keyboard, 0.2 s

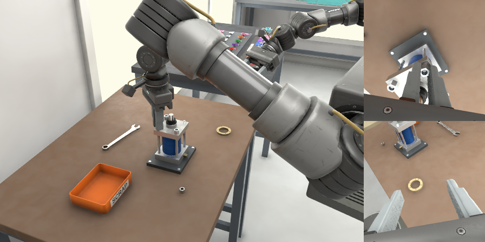R 217 502 1105, -69 50 -52, -60 0 80, 66. L -69 526 834, 0 100 0, -41 0 91, 12. Base. Camera 658, 0 53 85, 100 0 0

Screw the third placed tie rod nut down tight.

L> e24 x12
